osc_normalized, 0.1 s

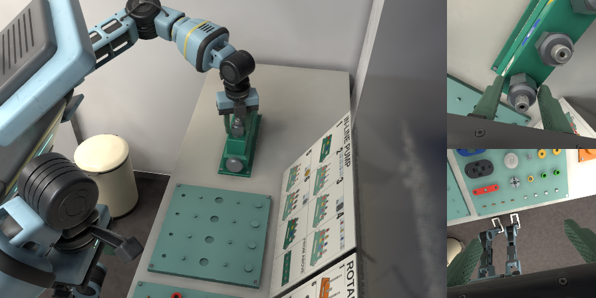R 423 -280 378, 0 0 -100, 0 -100 0, 110. L 543 386 130, 1 1 -100, 94 34 1, 46. Base. Camera 675 -589 982, -13 71 -69, 99 17 -1

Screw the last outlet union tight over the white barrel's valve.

[0.000, 0.000, 0.000, 0.000, 0.000, 0.000, -1.00, 0.000, 0.000, -0.006, 0.000, 0.000, 0.000, 0.90, 0.000, 0.000, 0.000]
